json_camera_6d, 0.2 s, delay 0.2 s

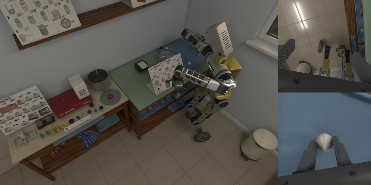R 719 -476 2067, 3 64 77, -42 71 -57, 32. L 278 -13 1293, 3 65 76, -12 -76 64, 110. Base. Camera 2154, -3 -64 -76
{"right": {"position": [0.719, -0.476, 2.067], "rotation": [0.908, 0.302, -0.291, -0.418, 0.706, -0.572], "gripper": 0.032}, "left": {"position": [0.278, -0.013, 1.293], "rotation": [-0.992, 0.111, -0.057, -0.121, -0.756, 0.643], "gripper": 0.110}, "base": [0.000, 0.000, 0.000]}

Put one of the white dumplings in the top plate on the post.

{"right": {"position": [0.627, -0.490, 2.025], "rotation": [0.967, 0.171, -0.188, -0.252, 0.745, -0.617], "gripper": 0.027}, "left": {"position": [0.277, -0.013, 1.294], "rotation": [-0.992, 0.111, -0.057, -0.121, -0.756, 0.643], "gripper": 0.110}, "base": [0.000, 0.000, 0.000]}
